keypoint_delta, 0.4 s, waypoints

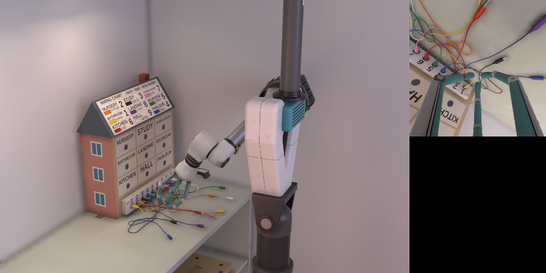R -150 943 1968, -49 85 18, -25 6 -97, 19, tips 0 -16 199, 14 8 199, -14 8 199. Base. Camera 1011, 0 33 94, 100 1 0

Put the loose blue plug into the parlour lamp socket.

R481485475568535456520510480t500500500i501500500m499500500 B500500500
